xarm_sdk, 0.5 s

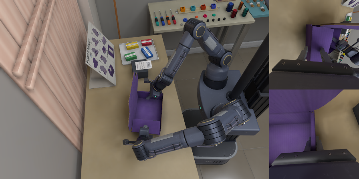R 523 0 823, 45 -2 -89, -5 -100 0, 12. L 538 273 887, -7 -70 -71, -7 -71 71, 44. Base. Camera 525 707 1928, 7 -57 -82, -100 -4 -5
right.set_servo_cartesian([522.8, -0.1, 823.0, -179.8, -27.0, -2.8])
right.set_gripper_position(95)
left.set_servo_cartesian([537.6, 273.4, 887.0, 135.1, -0.1, -5.5])
left.set_gripper_position(342)
base.move(0.0, 0.0, 0.0)

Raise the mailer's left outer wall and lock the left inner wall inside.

right.set_servo_cartesian([523.1, -1.4, 812.2, -179.5, -28.8, -5.2])
right.set_gripper_position(85)
left.set_servo_cartesian([534.0, 246.0, 888.5, 137.6, 0.3, -5.5])
left.set_gripper_position(343)
